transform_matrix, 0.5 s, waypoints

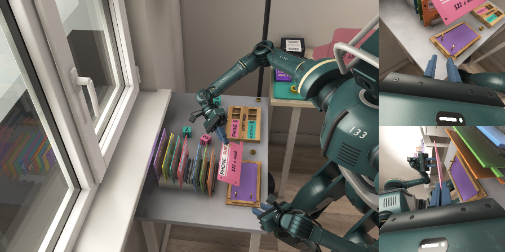R 363 -305 135, -9 93 -36, 30 -32 -90, 2. L 341 -23 70, 21 -80 -57, -97 -26 0, 25. Base. Camera 730 650 1161, -17 -72 -68, -96 28 -5
right matrix: 0.950 0.300 -0.087 0.363 0.185 -0.316 0.931 -0.305 0.252 -0.900 -0.356 0.135; gripper: 0.002
left matrix: 0.150 -0.965 0.214 0.341 -0.546 -0.261 -0.796 -0.023 0.824 0.002 -0.566 0.070; gripper: 0.025
base: 0.000 0.000 0.000

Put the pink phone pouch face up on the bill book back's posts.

right matrix: 0.986 -0.066 -0.151 0.319 0.134 -0.211 0.968 -0.283 -0.095 -0.975 -0.200 0.089; gripper: 0.000
